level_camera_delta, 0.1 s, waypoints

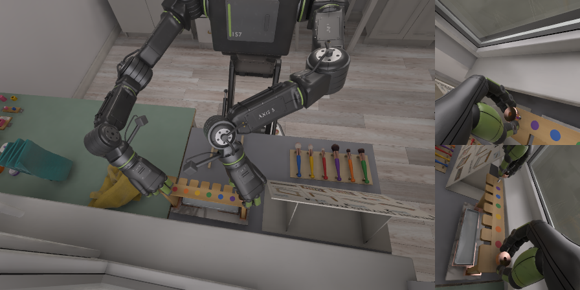R -221 650 233, 0 100 -1, 81 -1 -58, 19, tips 15 28 124, 23 63 125, 6 62 125, -10 43 56, -22 42 51. L 21 632 187, 0 100 0, -61 0 79, 19, tips 15 -27 124, 25 -61 126, 6 -61 126, -10 -43 56, -22 -42 51. Base. Camera 871, -7 87 49, 100 8 0

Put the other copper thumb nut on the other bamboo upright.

R500499500500500500486t502513496i499491497m500496498r500500500l500500500 L503505500499500500485t503485496i497512496m500503498r500501500l501502501 B500500500
